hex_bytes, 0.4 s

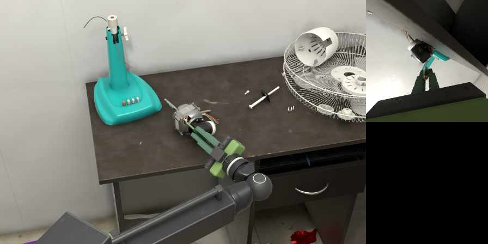R 29 1232 1263, -61 0 79, -59 66 -45, 11. Camera 1314, -1 68 73, 100 1 0

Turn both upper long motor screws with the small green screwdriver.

81082E7FE7D48112BDFFF
